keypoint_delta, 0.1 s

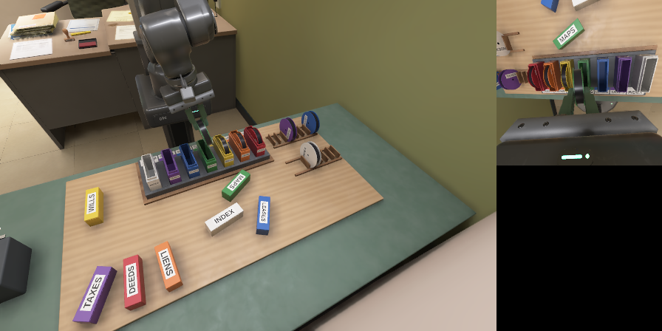R -113 383 486, 17 98 8, -88 19 -43, 17. Base. Camera 575, 3 75 66, 100 -4 0

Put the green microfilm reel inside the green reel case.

R491513499497500497505498501 B500500500
